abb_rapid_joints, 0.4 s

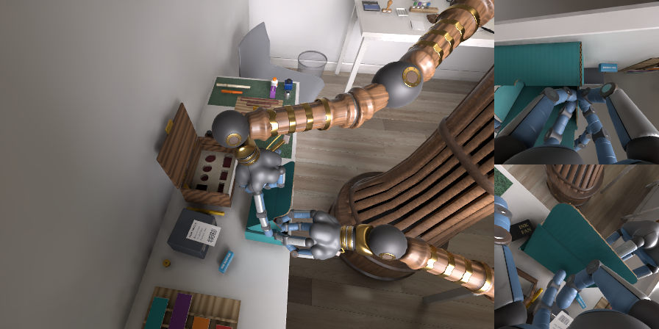R joints -40 71 63 41 -48 -114 -65, 739 111 159, -38 12 -92, 31 95 -1, 195, tips 0 -143 159, -26 0 113, 0 125 171, -47 0 179. L joints 87 35 -105 113 29 -35 -40, 742 207 98, 82 -38 -42, 3 77 -64, 4, tips 0 12 172, 8 -1 176, -2 -12 176, -14 1 177. Torso joints 377. Base. Camera 859 462 831, -7 -57 -82, -99 15 -2
T_ROB_R: MoveAbsJ [-40.2,71.3,63.1,40.6,-48.3,-113.6,-65.1], vmax, fine, tool0;
T_ROB_R: g_MoveTo 195.4;
T_ROB_R: Set_thumb [0.0,-143.2,159.5];
T_ROB_R: Set_index [-25.7,0.1,112.9];
T_ROB_R: Set_middle [0.0,124.8,170.9];
T_ROB_R: Set_ring [-47.2,-0.1,178.8];
T_ROB_L: MoveAbsJ [87.3,35.1,-105.5,112.7,29.5,-35.1,-40.1], vmax, fine, tool0;
T_ROB_L: g_MoveTo 4.0;
T_ROB_L: Set_thumb [0.0,11.7,172.4];
T_ROB_L: Set_index [7.9,-1.4,176.2];
T_ROB_L: Set_middle [-2.4,-11.8,176.4];
T_ROB_L: Set_ring [-13.5,1.0,177.3];
Set_torso [377.5];
Set_base [0.0,0.0,0.0];

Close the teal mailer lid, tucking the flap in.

T_ROB_R: MoveAbsJ [-40.7,70.3,63.1,41.6,-47.7,-112.9,-65.3], vmax, fine, tool0;
T_ROB_R: Set_thumb [0.0,-143.2,158.9];
T_ROB_R: Set_index [-25.5,0.1,112.9];
T_ROB_R: Set_middle [0.0,124.8,170.8];
T_ROB_R: Set_ring [-47.3,-0.1,178.7];
T_ROB_L: MoveAbsJ [87.2,35.3,-105.4,112.6,29.6,-35.1,-40.1], vmax, fine, tool0;
T_ROB_L: g_MoveTo 0.0;
T_ROB_L: Set_thumb [2.0,7.8,169.6];
T_ROB_L: Set_index [-10.1,2.4,164.2];
T_ROB_L: Set_middle [-0.4,8.1,163.4];
T_ROB_L: Set_ring [2.6,-11.0,167.3];
Set_base [0.1,0.0,0.0];
